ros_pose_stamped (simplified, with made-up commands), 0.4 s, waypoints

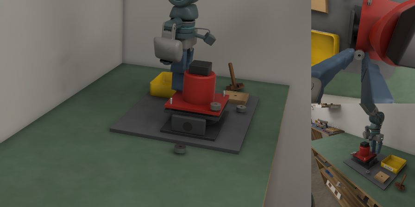R 656 81 88, 0 0 -100, -20 98 0, 24. Camera 40 1086 488, 53 -77 -36, -82 -58 4
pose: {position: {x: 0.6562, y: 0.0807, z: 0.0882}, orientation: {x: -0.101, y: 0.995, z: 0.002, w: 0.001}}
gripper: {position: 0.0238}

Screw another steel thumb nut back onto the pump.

pose: {position: {x: 0.6644, y: 0.0713, z: 0.0878}, orientation: {x: 0.313, y: 0.950, z: 0.003, w: 0.000}}
gripper: {position: 0.0000}
